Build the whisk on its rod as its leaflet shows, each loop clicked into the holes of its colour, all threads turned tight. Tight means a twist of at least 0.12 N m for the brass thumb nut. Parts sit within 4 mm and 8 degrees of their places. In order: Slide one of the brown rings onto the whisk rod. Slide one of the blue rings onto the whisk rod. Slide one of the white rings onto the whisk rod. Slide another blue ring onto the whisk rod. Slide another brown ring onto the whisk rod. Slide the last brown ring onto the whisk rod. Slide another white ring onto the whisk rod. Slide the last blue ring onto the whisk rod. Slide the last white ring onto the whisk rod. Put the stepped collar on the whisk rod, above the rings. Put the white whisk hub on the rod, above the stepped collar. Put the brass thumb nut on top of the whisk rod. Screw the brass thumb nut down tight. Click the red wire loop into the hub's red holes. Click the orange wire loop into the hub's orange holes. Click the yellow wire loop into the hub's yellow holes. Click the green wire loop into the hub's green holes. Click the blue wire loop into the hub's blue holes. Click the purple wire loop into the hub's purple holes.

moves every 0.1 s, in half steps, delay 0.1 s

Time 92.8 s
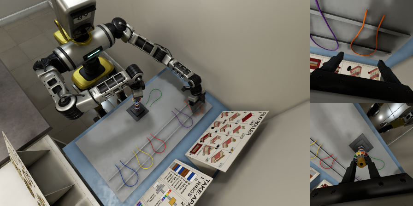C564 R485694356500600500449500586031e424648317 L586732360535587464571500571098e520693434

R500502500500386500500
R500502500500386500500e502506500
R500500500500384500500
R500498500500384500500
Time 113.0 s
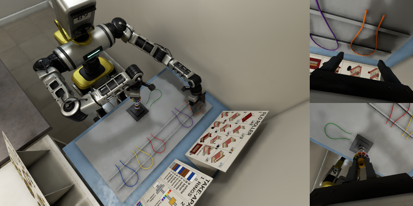C564 R485695356500600500476500403021e426655317 L586732360535587464571500571098e520693434

R500500500500614500500
R500500500500616500500
R500500500500616500500e496488499
R500500500500614500500
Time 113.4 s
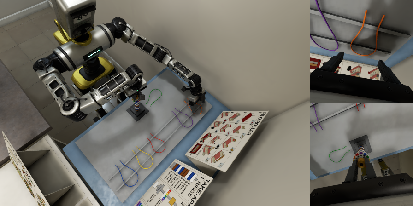C564 R485695356500600500410500457021e425652317 L586732360535587464571500571098e520693434

R500500500500614500500
R500500500500616500500
R500500500500616500500e500488502
R500500500500616500500
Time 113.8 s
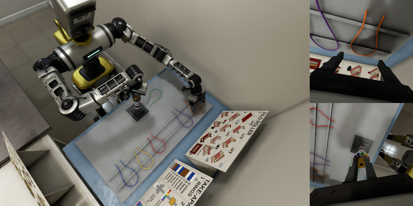C564 R485695356500600500409500542021e425651317 L586732360535587464571500571098e520693434

R500500500500616500500
R500500500498614500500e498486502
R500500500498614500500
R500500500500616500500
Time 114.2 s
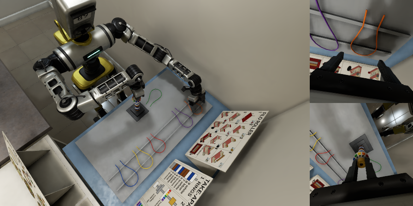C564 R485695356500600500475500597021e424648318 L586732360535587464571500571098e520693434

R500500500500616500500e498488502
R502500500500614500500
R502500500500614500500
R500500500500616500500e496484501
